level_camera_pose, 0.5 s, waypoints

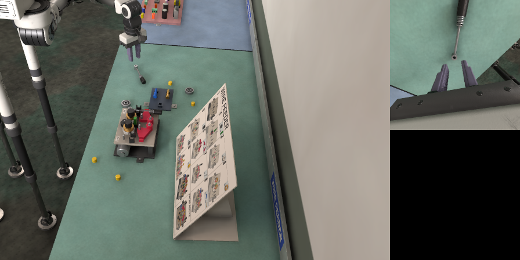R -203 953 1439, 1 100 1, -70 1 -71, 29. Base. Camera 1016, 5 69 72, 100 -7 0
R449738610501600501430501429029 B500500500

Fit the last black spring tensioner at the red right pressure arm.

R450750609500600501430501428029
